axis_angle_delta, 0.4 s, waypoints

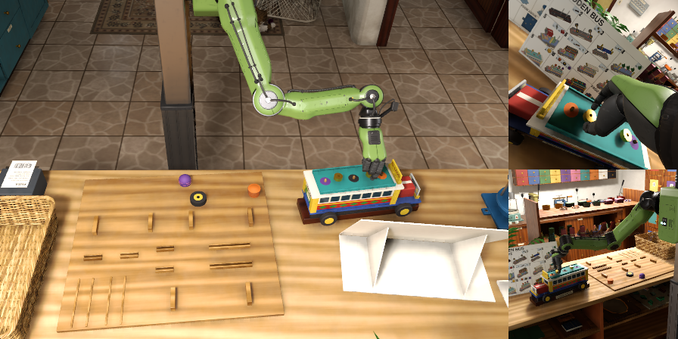R 472 -526 169, 0 -1 -100, 2 -100 1, 16, tips 16 25 125, 15 70 126, 7 43 72, -10 40 64. Base. Camera 0 -1477 1172, 9 69 -72, 100 -8 4

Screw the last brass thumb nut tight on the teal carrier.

position: 0.0 -0.1 1.4; gripper: 1.7; thumb: 0.0 -0.1 0.0; index: 0.0 0.0 0.0; middle: -0.1 0.0 0.2; ring: 0.0 0.0 0.2
base: 0.0 0.0 0.0
